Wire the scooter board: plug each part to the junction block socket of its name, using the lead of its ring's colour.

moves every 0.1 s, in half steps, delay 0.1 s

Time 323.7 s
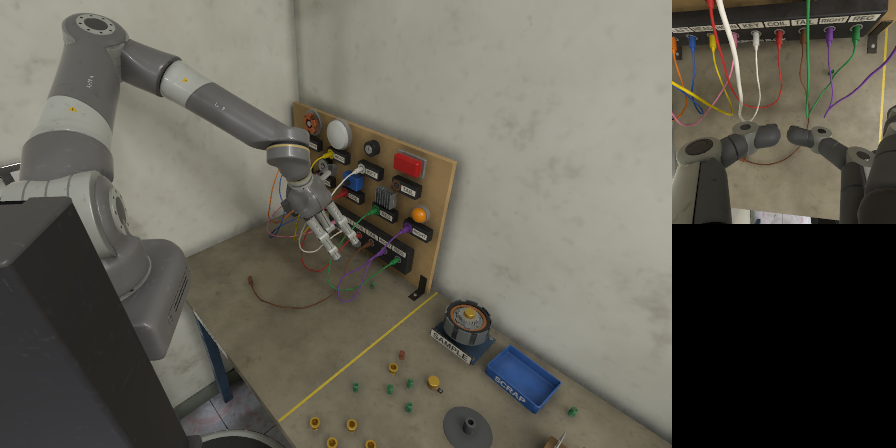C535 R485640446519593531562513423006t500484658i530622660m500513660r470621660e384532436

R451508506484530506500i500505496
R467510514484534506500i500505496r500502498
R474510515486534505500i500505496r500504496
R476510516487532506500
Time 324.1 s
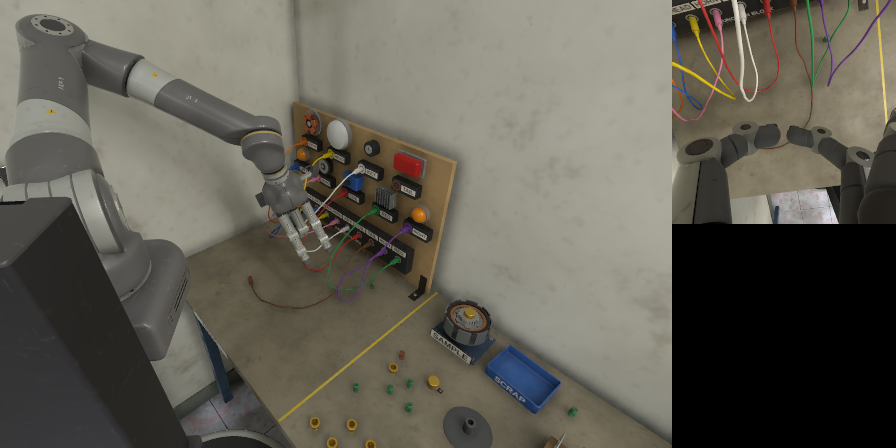C535 R473641446521596517544506410006t500484658i530623658m500513660r470621660e369532430

R476510516490532506500
R479512516490534506500
R479512516490534506500e495518507
R478510517490534506500e499518508
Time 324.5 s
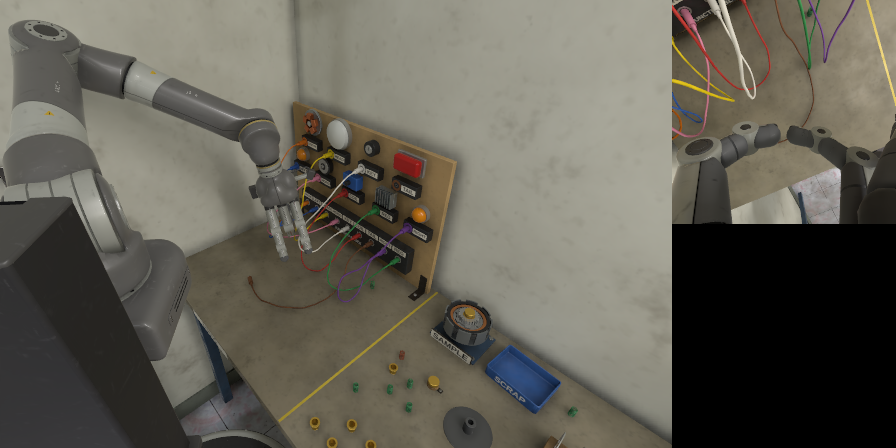C535 R467644449519598501516498401006t500484658i530625657m500513660r470622660e366535430

R476512516493536507500
R478514514493536507500
R479514513495534507500
R479514513495534507500
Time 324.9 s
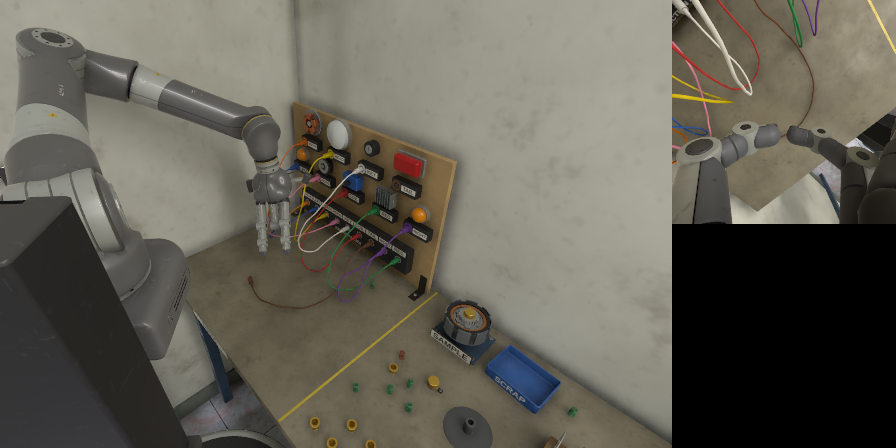C535 R462646452514599491492492401006t500484658i530625656m500513660r470622660e367537431

R479514513497536508500
R478516511498536507500
R477518510501536507500
R478518509502536506500
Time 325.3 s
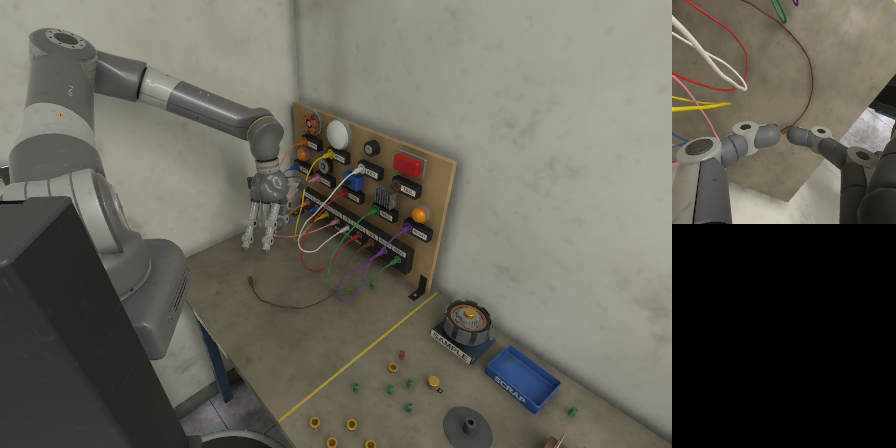C535 R457650455505599486463489408006t500484658i530625656m500513660r470622660e371537433

R478520506504534507500e512500505
R477522504505534509500
R479522503507534507500
R479524500508534506500
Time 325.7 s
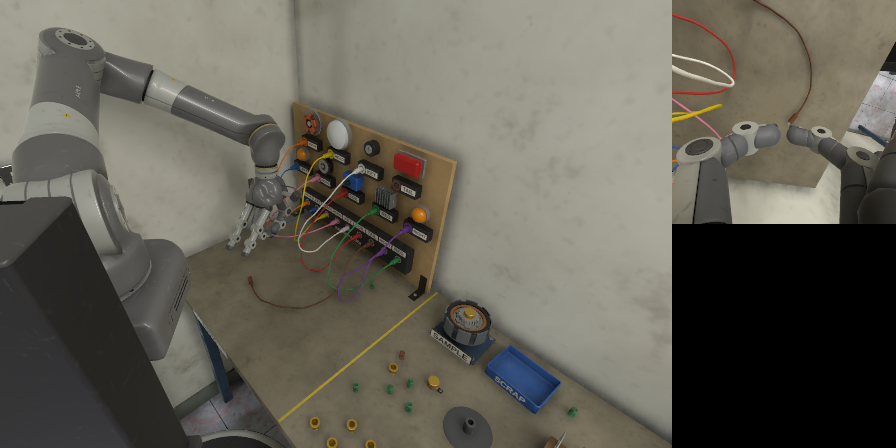C535 R451655456496599489440489421006t500484658i530625656m500513660r470622660e374537434

R479526497511534506500
R479528497512534508500
R480528496512532508500
R481530493515532508500
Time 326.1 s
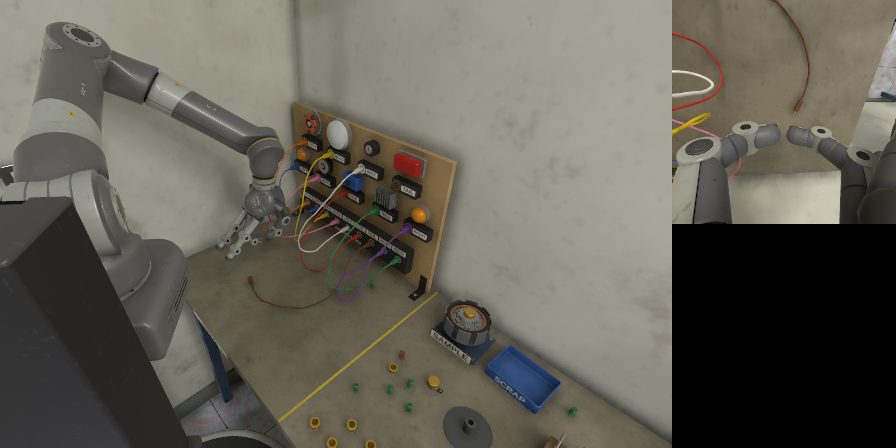C535 R447660456490599497424490436006t500484658i530625656m500513660r470622660e376535435

R481532490517532507500e513496502
R484532490517532507500e512500505
R484534490517530507500
R486536491519530507500
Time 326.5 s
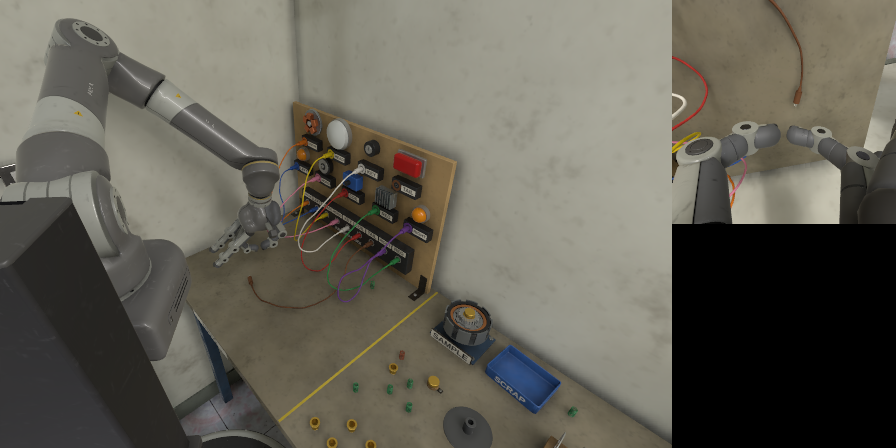C535 R443667455485598512410492456006t500484658i530625656m500513660r470622660e380534435

R485538489519530507500
R487542488519530507500
R487550488519528507500e529534520
R488562487518522505500e527554524
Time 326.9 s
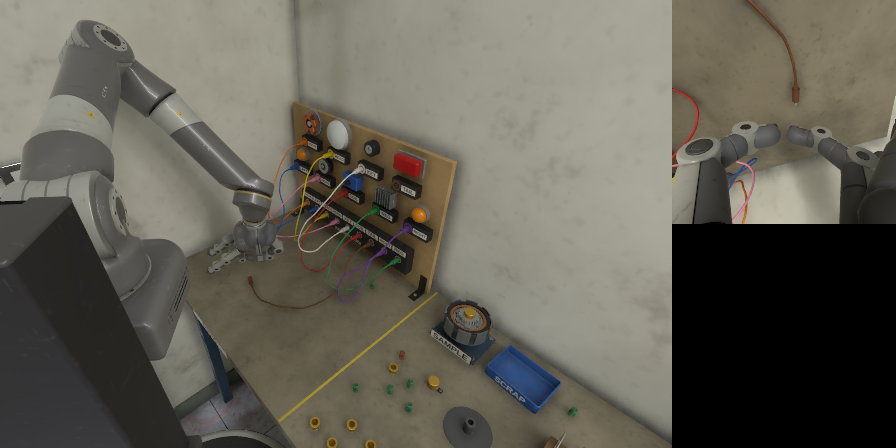C535 R439676453485594530403492477006t500484658i530625656m500513660r470622660e386536438

R491568487515514502500e530564524
R495558491510506502500e526556520
R497540497504502502500e513540512
R497520500
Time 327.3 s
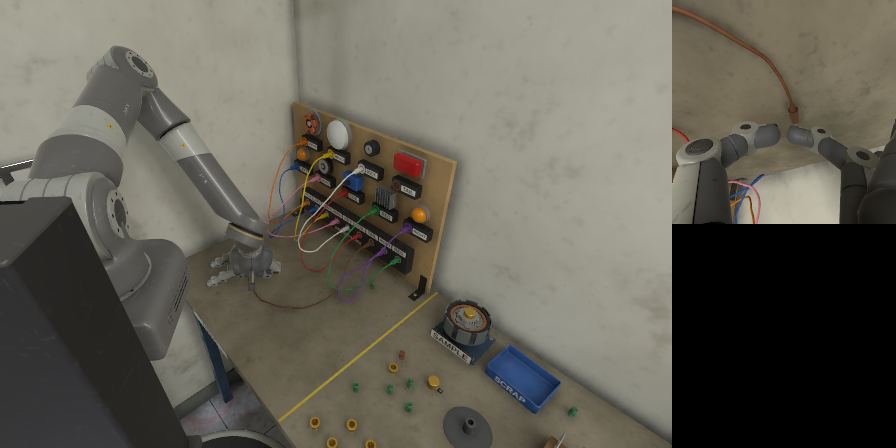C535 R438690451487590541401491488006t500484658i530625656m500513660r470622660e391548443

hold
hold
hold
R497502497492490499500
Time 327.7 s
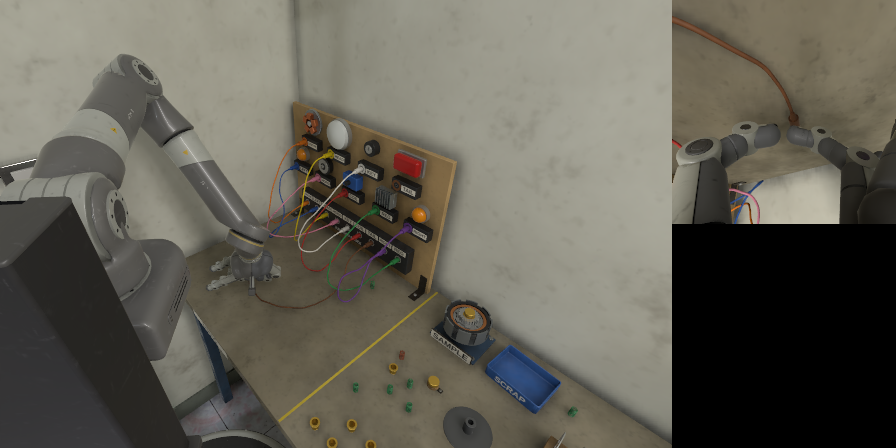C535 R437692451487590542401491488006t500484658i530625656m500513660r470622660e392550443

R495504494485480498500
R493506495482478497500
R492506494480478496500
R495504494480478496500
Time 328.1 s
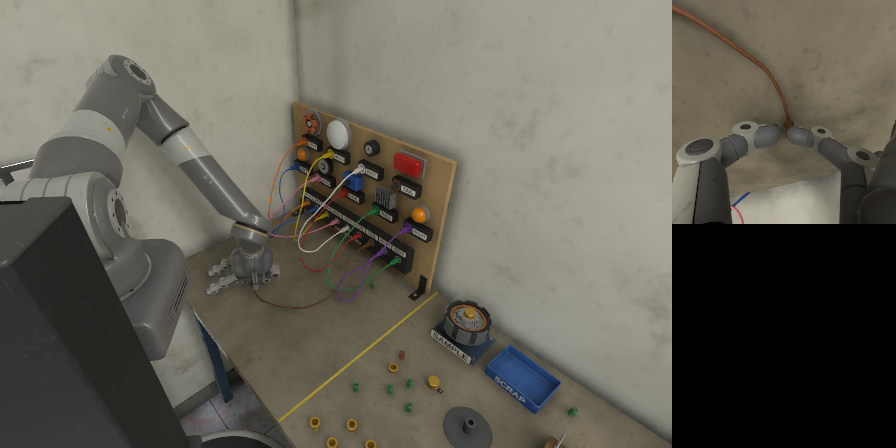C535 R436693449483594529403490476006t500484658i530625656m500513660r470622660e388551443

R495506494482480497500
R497514497490488498500
R496522501
R497520505
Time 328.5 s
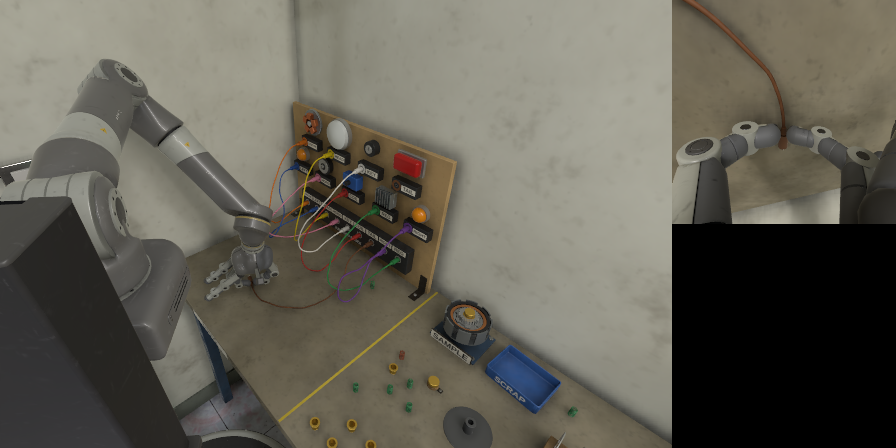C535 R435696448482597518407489465006t500484658i530625656m500513660r470622660e384553442

R498514510
R498508513
R495504512e490508498
Re490508498
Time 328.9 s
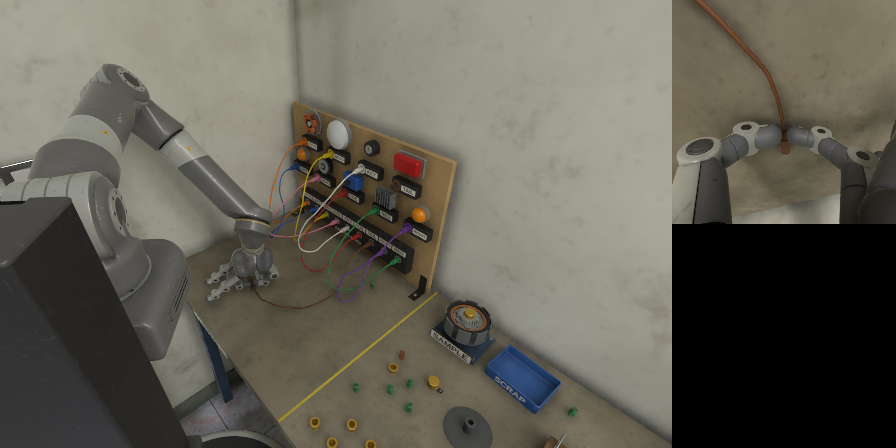C535 R434698450483597518407490466005t500485657i530625656m500513660r470622660e384555442

hold
R497502503
Rt500503501m500495500r500503497
hold
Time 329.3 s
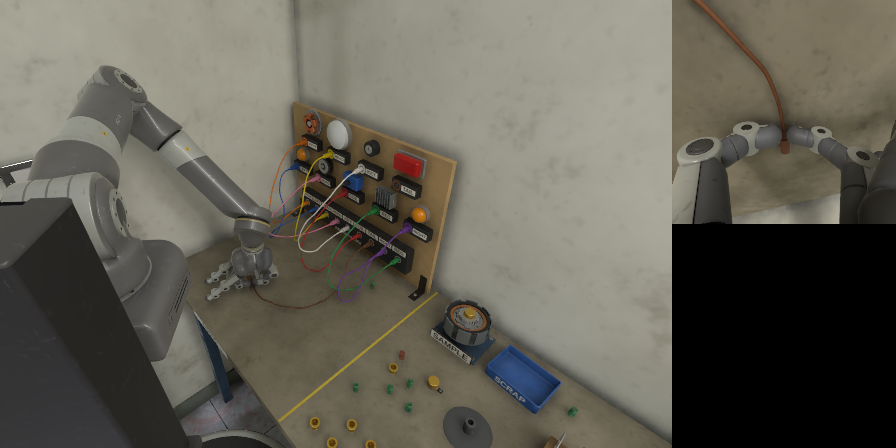C535 R434698451483597518407490466005t500485657i530625656m500513660r470622660e383556442

Rt500500501m500499500
Rt500500499i500498502m500496497r500502498
Rt500501499i500494505m500495496r500500499
Rt500502499i500493506m500494497r500499501
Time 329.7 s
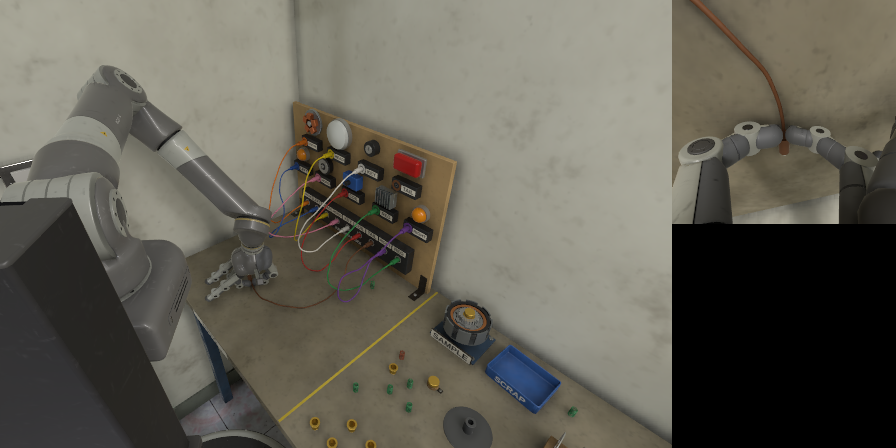C535 R434698451483597518407490466002t500486657i530624658m500511660r470620661e383556442

Rm500495498r500499501
Ri500494505
Ri500495504
Rr500499500
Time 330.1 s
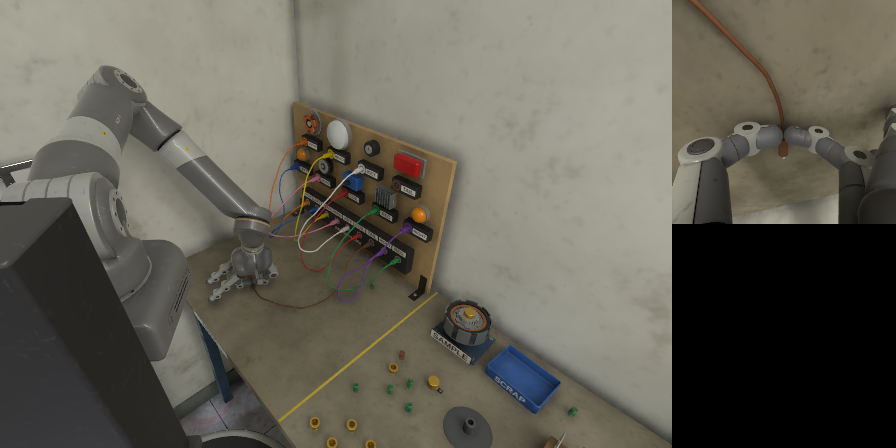C535 R434698451483597518407490466001t500486657i530617663m500510660r470618663e383556442

hold
R500494500
R501478499499500501500r500496503
R509456498t500503499i500499501m500496498r500495504
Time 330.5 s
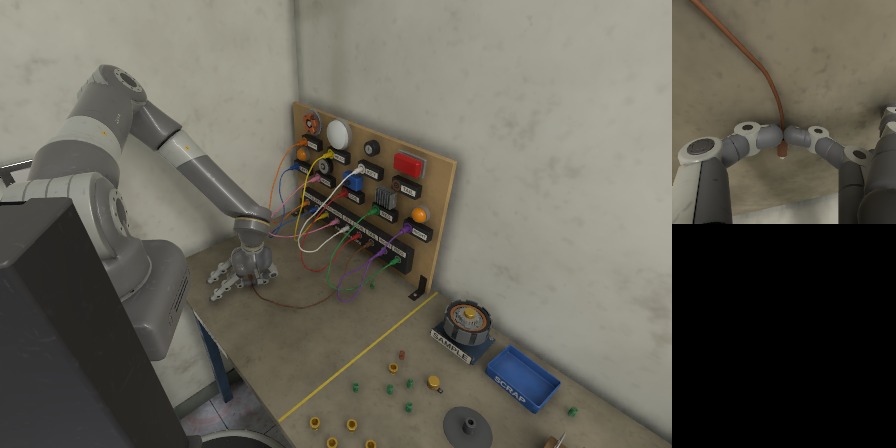C535 R434697451483597518407490466000t500486657i530615665m500510660r470617663e383555442

R516436494499502501500t500504499i500496502m500495498r500492505
R529426490497508503500t500503499i500495503m500496498r500492505
R542422484496514504500i500495503r500492505e526440490
R554422482496520504500t500504498i500492505m500494497r500492505e532446491
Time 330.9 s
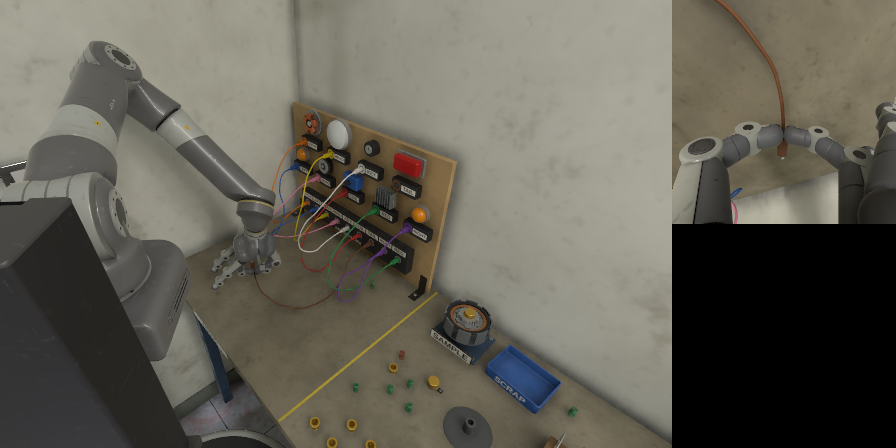C535 R439683449482597517405488470000t500487657i530610668m500510660r470608669e385544440

R561426478496524504500i500492505m500493496r500492505
R564430476496528504500t500505497i500492505m500492496r500492504
R568434477494530502500t500506497i500494503m500491495r500494503
R568436477493532501500t500507496i500495502m500490494r500496502
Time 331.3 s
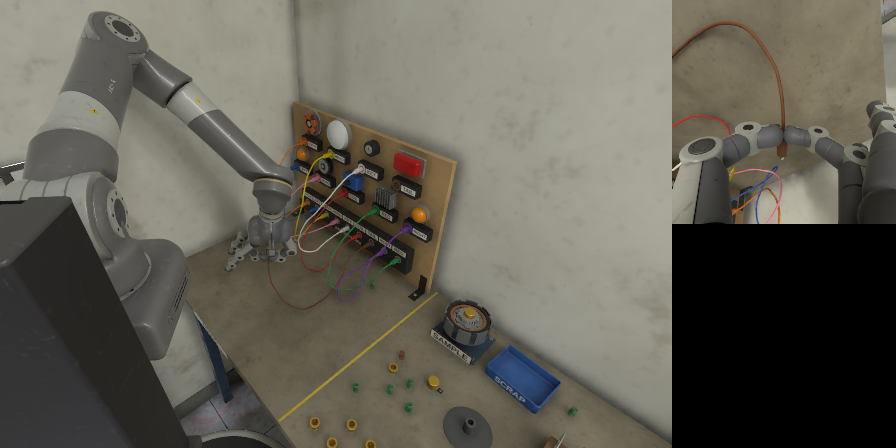C535 R455665444483597517402484492000t500487657i530601674m500510660r470598675e395529437

R567436476493532501500m500489494r500496501e531466486
R567436473494532500500i500496502r500497501e522468486
R565436474496534496500i500496502e517468483
R561438475498534494500e511468482
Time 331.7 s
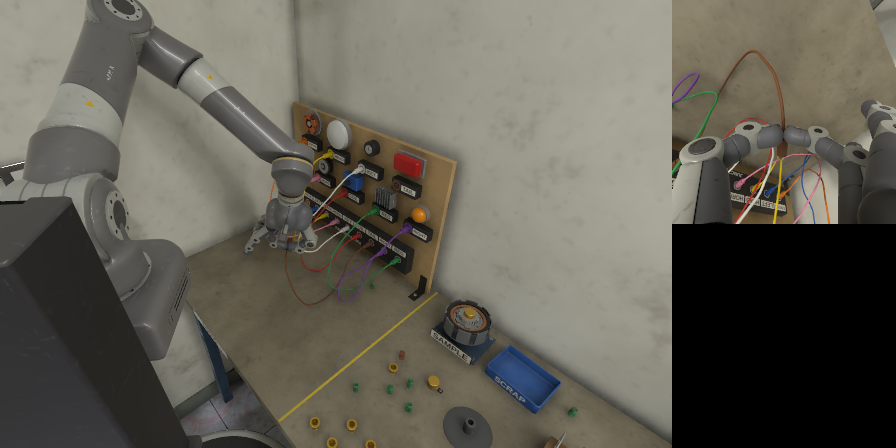C535 R468652439487598517402485515000t500487657i530597675m500510660r470595676e400523434

R557440477498534494500
R552442478498534491500
R549442480499532490500
R546442483502532490500
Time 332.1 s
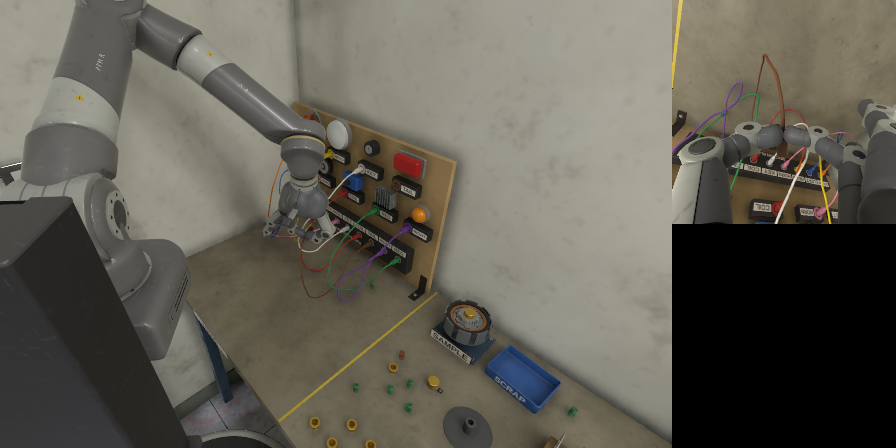C535 R481639434497598518409490540000t500487657i530595676m500510660r470595676e402516430

R548444485502534490500
R553444488502532490500e489490491
R560442492502530490500
R569448503502524493500
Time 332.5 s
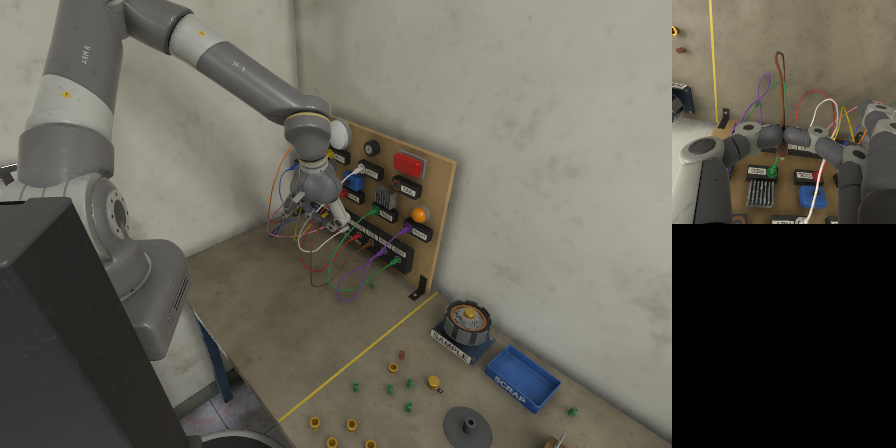C535 R494624430510598520423495564000t500487657i530595676m500510660r470595676e400510426

R581462519502516496500
R583480536500508497500m500491495
R576498550t500504497i500499500m500495497
R569506557t500505497m500494497
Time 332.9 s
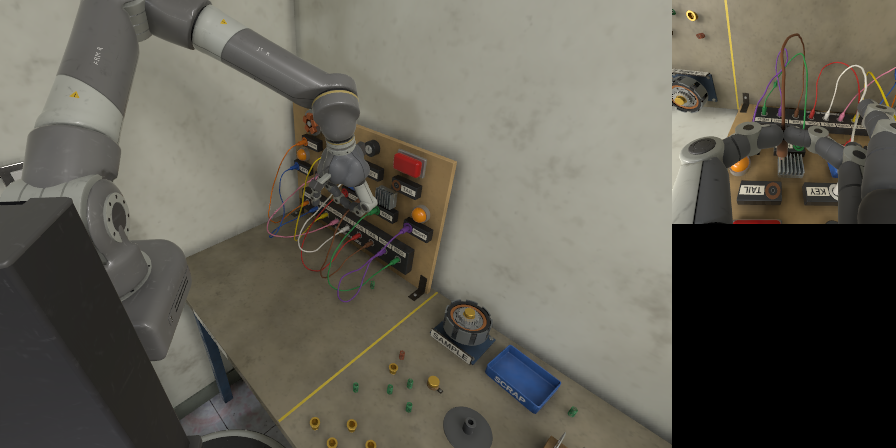C535 R510619436514597519428496570000t500487657i530595676m500510660r470595676e408511428

R566508559t500506496m500492496e551536522
R560508556i500501500m500491496e546536518
R552506547t500507496m500490495
R540504536t500508495
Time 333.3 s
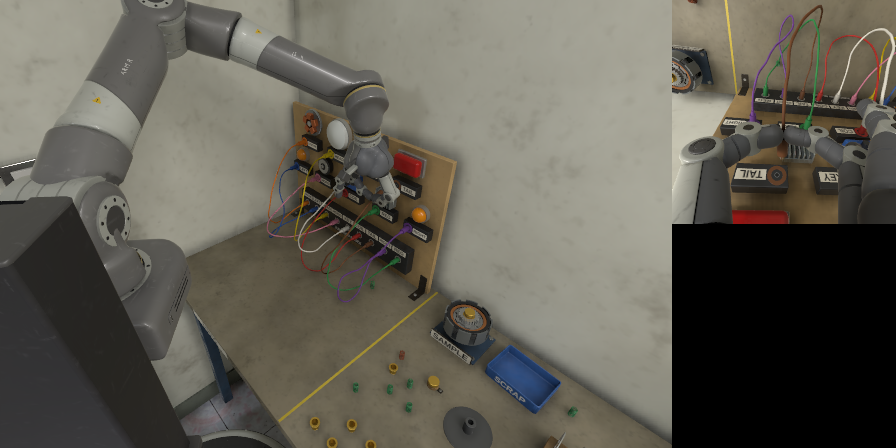C535 R525620450514597519428497570000t500487658i530595676m500510660r470595676e422521432

R528502526
R516502515t500507496m500491496
Rt500504497i500499500m500495498
R501500501i500500499m500496498r500501500
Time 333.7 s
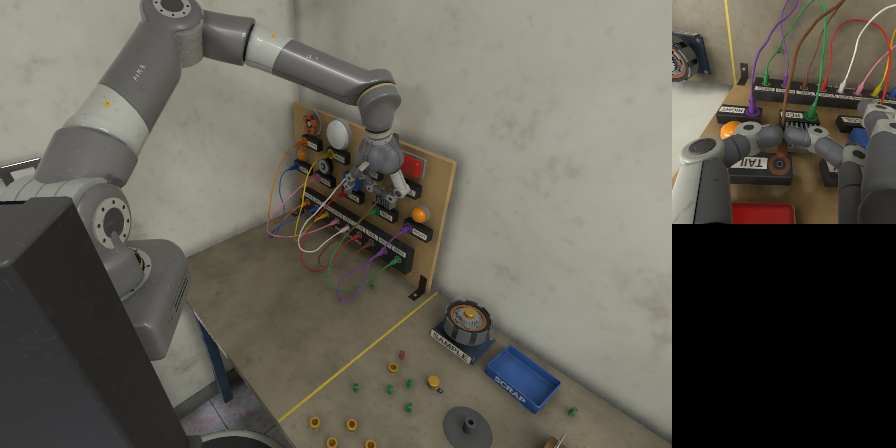C535 R529621454514597519428497569000t500487658i530595677m500510660r470595676e426523433

R500498500i500502499
Rr500502499
Ri500503499
hold
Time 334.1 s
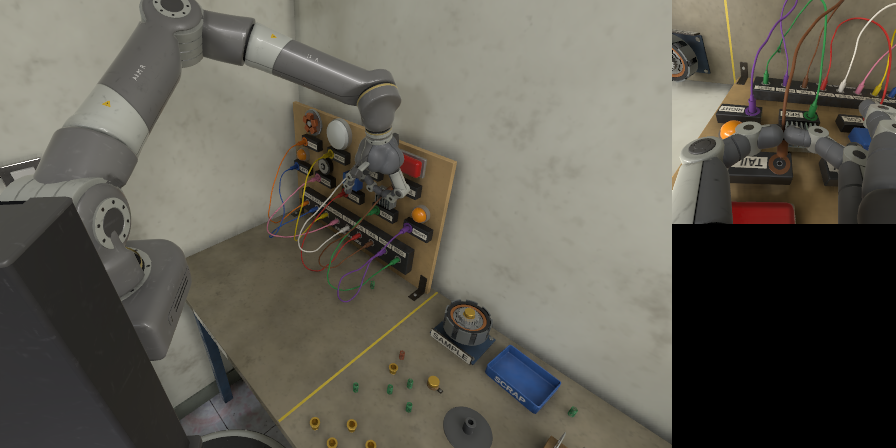C535 R529621454514597519428497569000t500487658i530597675m500510660r470596675e426523433

hold
R505500503
R511498506501500499500
R512500508
R508502506
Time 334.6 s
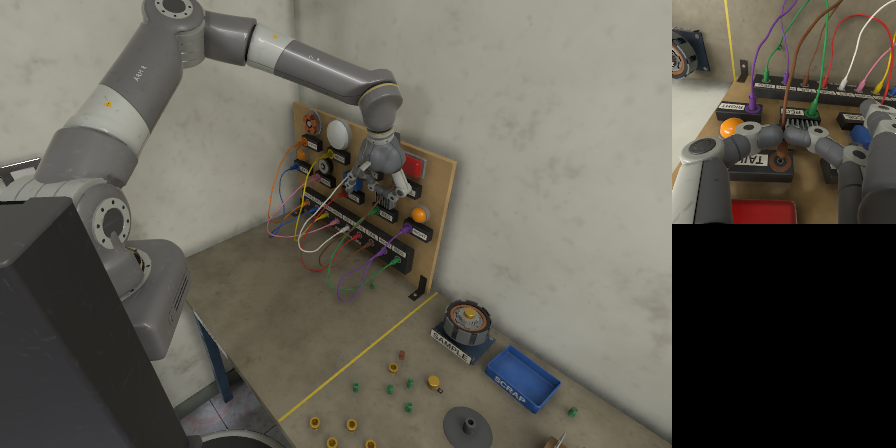C535 R531621455515597520428496569000t500487658i530597675m500510660r470597675e427523433

R507502505
R507502505
hold
R503498503
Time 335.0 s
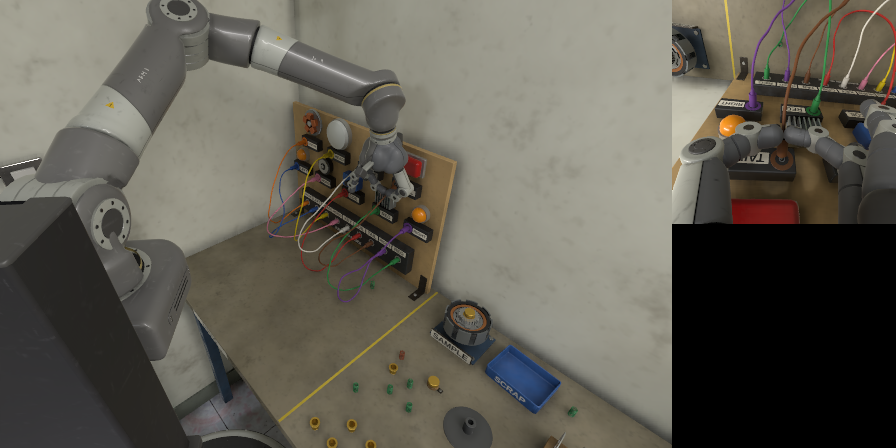C535 R532621456514597520428496569000t500487658i530597675m500510660r470597675e428524433

R501494504504500496500m500495498
R501490504507500493500t500505496i500499500m500494497r500499501
R500488506510500491500t500506496m500493497
R502486506509500489500t500507495i500498501m500492496r500498501
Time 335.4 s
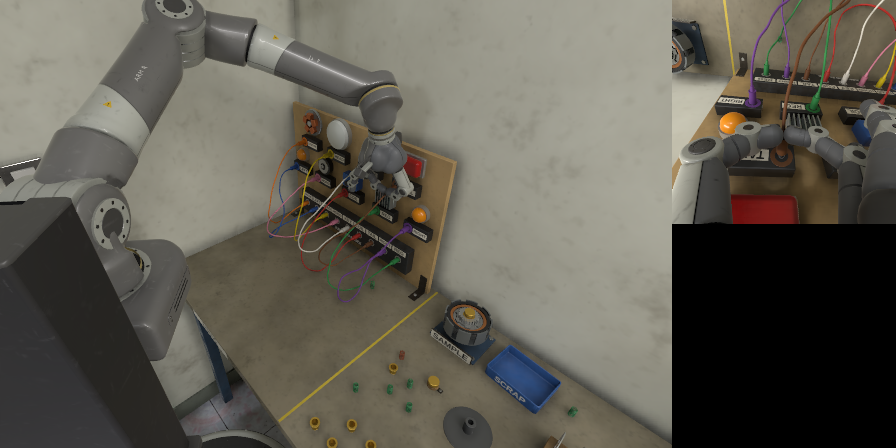C535 R532620456517596523428496569000t500487658i530596675m500510660r470597675e427523433

R505488509506500492500t500508495m500491496
R508496512m500490495
R511500512
R512500513t500507496m500487492
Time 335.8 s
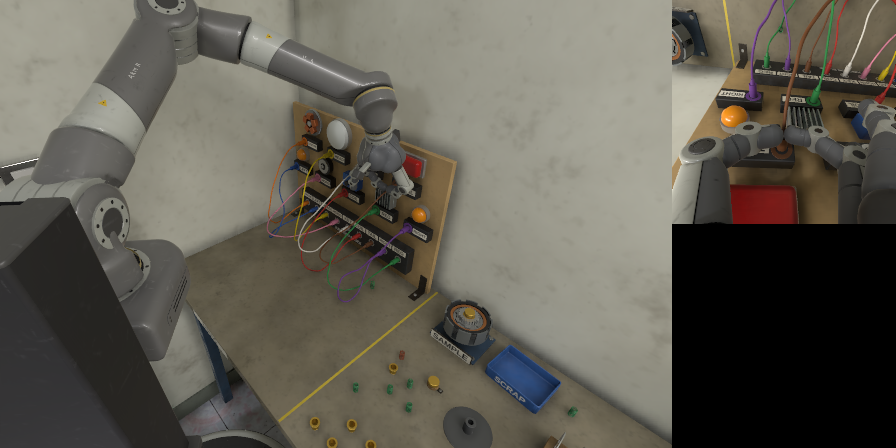C535 R533619457522594527428497569000t500487657i530595676m500510661r470595676e425522433

R512498513
R513498515
R517500517
R520500520
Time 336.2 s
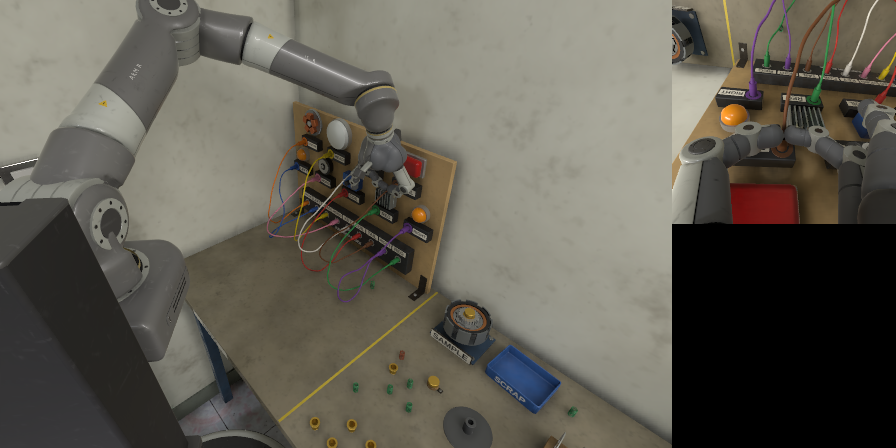C535 R533619457521594526428497569000t500487657i530595676m500511661r470595676e426522433

hold
hold
hold
R512500513t500506497i500503499m500489493r500503499
R505498506t500501499i500514492m500495496r500506497
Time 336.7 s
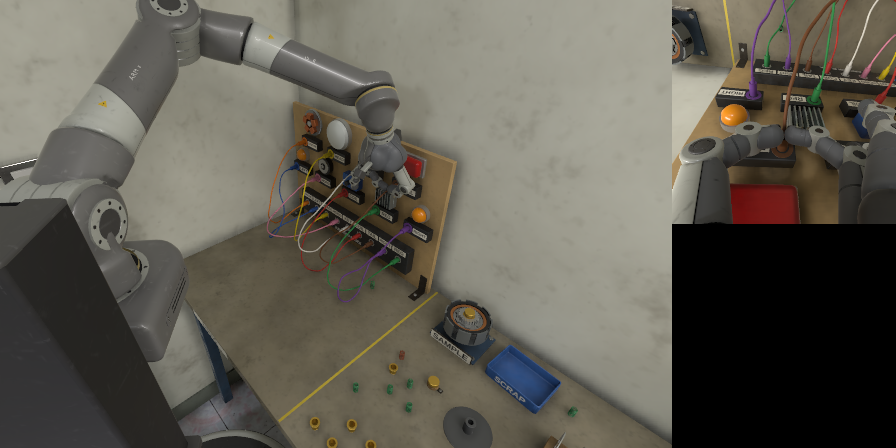C535 R533619457521594527428497569000t500487657i530595676m500511660r470595676e426522433

R492496494t500497501i500517491m500502499r500517490
R479492479t500495501i500520487m500505500r500522486
R463488455t500495501i500518487m500506500r500520487e471478491
R457482439i500513490r500513491e465472488
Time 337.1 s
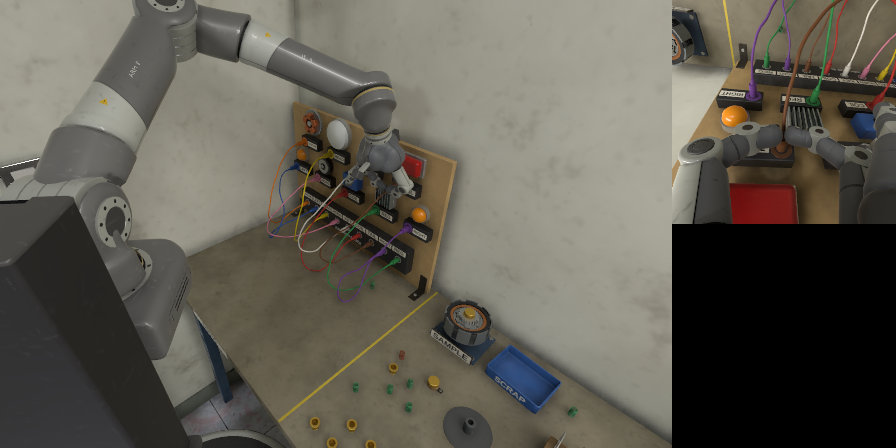C535 R531618455522594527428497569003t500485657i530611668m500512659r470609668e423520432

R456482432t500498500i500508493m500502500r500509493
R455484428t500501500
R451486426t500504499i500499500m500496499r500502498
R448490426t500502500i500503497m500497500r500501499
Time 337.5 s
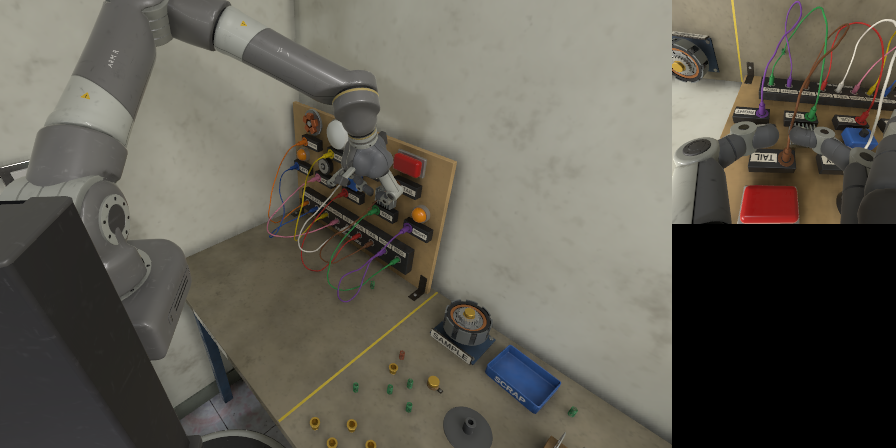C535 R522614440522594528428497569011t500482658i530622659m500516660r470624658e415512428

R457504421t500502499i500504496m500497499r500499501e481478485
R471522416t500499500i500506495m500500501r500501499e506490492
R499544418498498504500t500500501i500503497e545504500
R522562422498496504500t500500501e580520506
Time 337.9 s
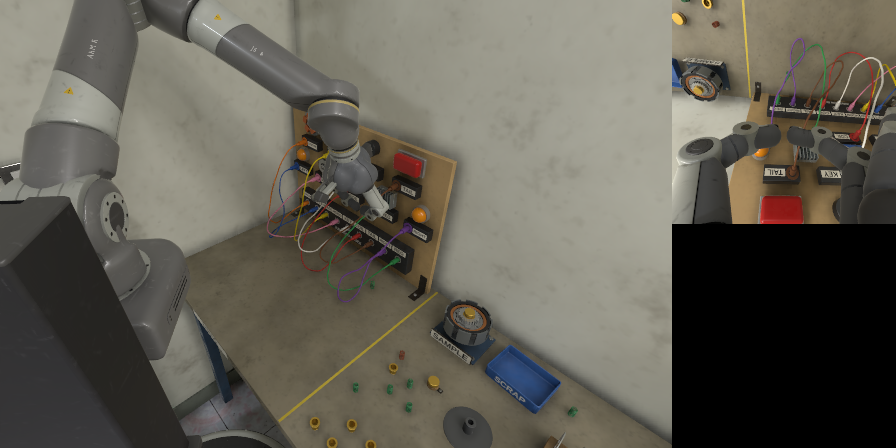C535 R512615423522594528428497569006t500485657i530620661m500513659r470624658e411507424

R537570427497494505500i500504496e599534509
R541572432498494507500i500503497e607542507
R542574436498494507500i500503497
R544574437497492505500i500503497
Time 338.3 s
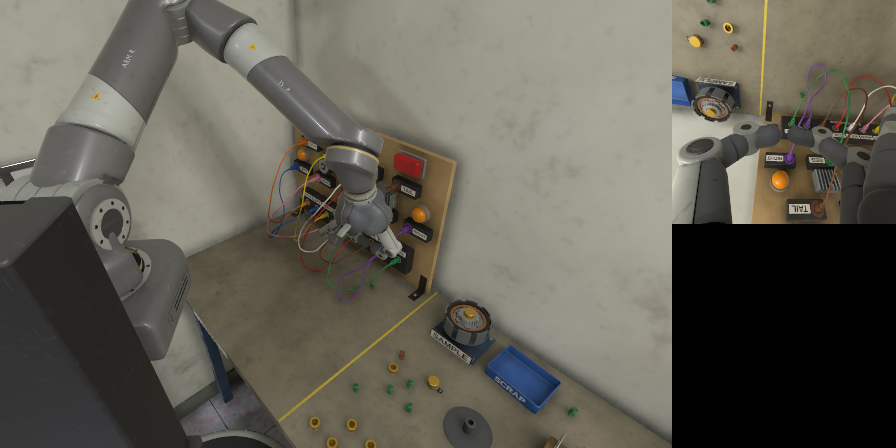C535 R519630406517595527425494566006t500484658i530620661m500514660r470625657e432513425

R545574436498492504500i500503497
R545574436500492506500i500503497
R544574437498494507500e593568479
R542574439497494505500i500504497e584572477
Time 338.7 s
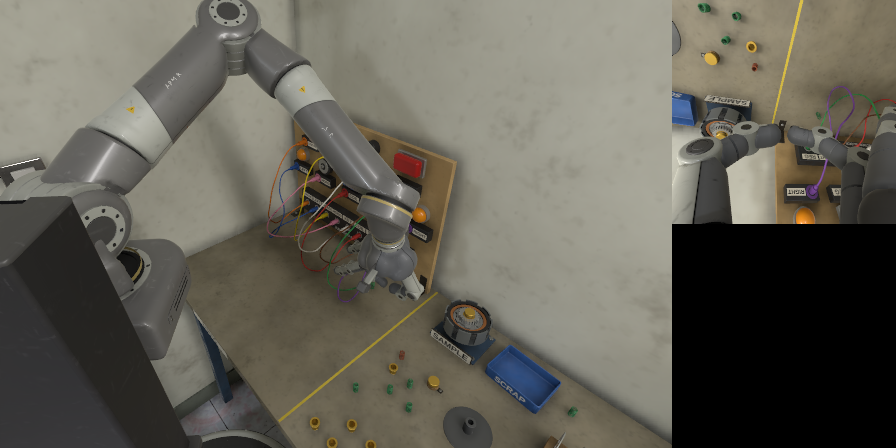C535 R529647392510596527421491561006t500484658i530617663m500514660r470625657e456526422

R539578441498492504500e578572471
R539580444498492504500t500496500m500504500
R534586448497494503500t500494500i500505496m500506500
R531588457497496503500i500505496
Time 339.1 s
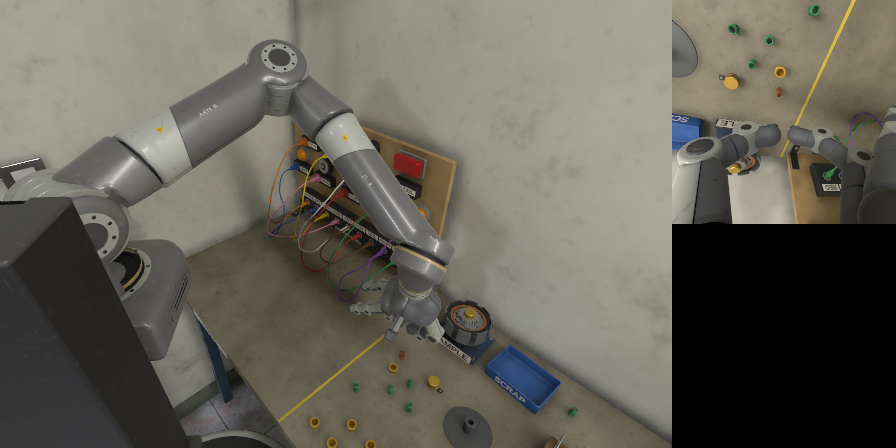C535 R538665379504597526418488557007t500484658i530620662m500514660r470625657e475542416

R522586467499498501500i500504496m500503500
R516580478
R508562488499500499500i500503497e515552492
R502542496i500503497
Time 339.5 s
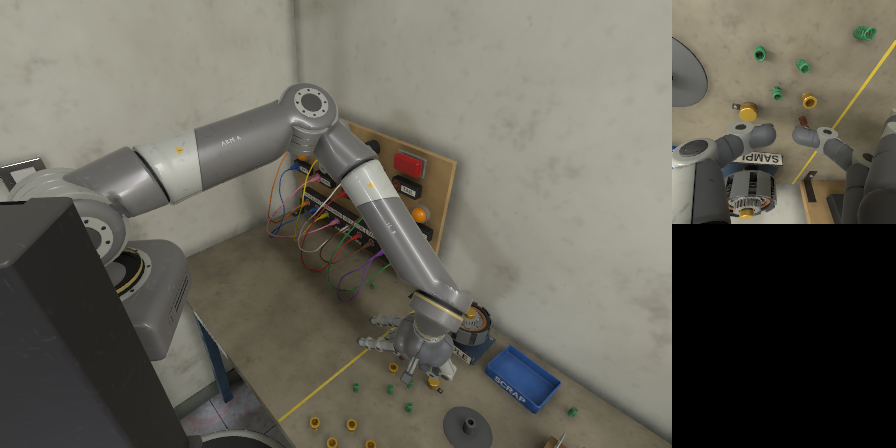C535 R544684372502597525417487555017t500479658i530621660m500519660r470625657e485557408

R500522500
hold
hold
Ri500503497
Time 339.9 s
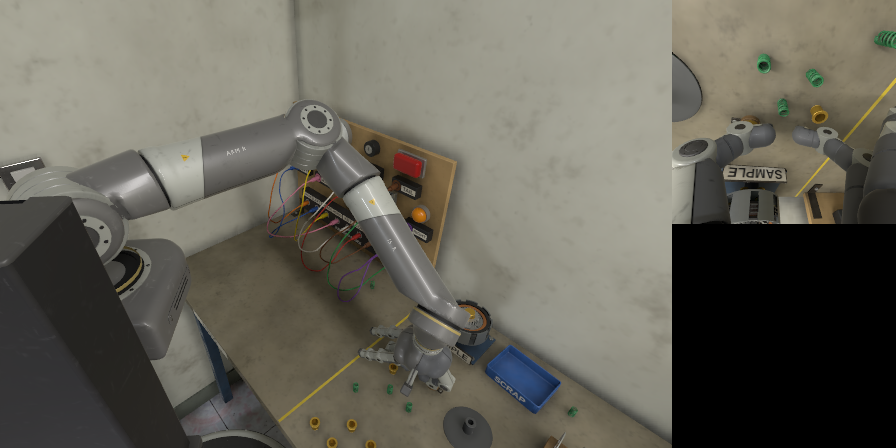C535 R544690371502597524417488555018t500478658i530621661m500519660r470625657e486563408

hold
hold
R490506485i500503497
R480514475
